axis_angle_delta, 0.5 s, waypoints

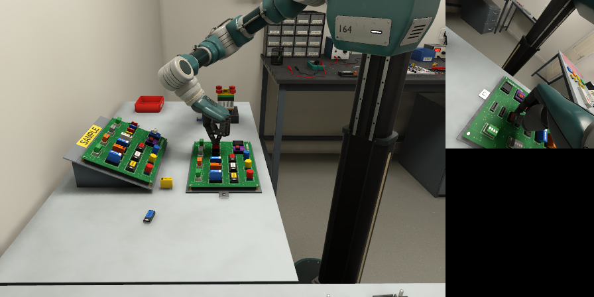R 309 -262 55, 0 1 -100, -76 65 1, 0, tips 15 41 124, 17 51 125, 7 43 74, -10 40 66, -21 39 59. Base. Camera 876 420 456, -59 -68 -44, -76 65 1

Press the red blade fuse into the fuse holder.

position: -0.2 0.1 -1.8; rotation: -0.08 -0.14 0.99 0.6; gripper: 0.0; thumb: 0.3 2.8 -1.4; index: 0.6 -2.8 -1.5; middle: 0.0 0.0 -0.5; ring: 0.0 0.0 -0.5; little: 0.0 0.0 -0.5
base: 0.0 0.0 0.0
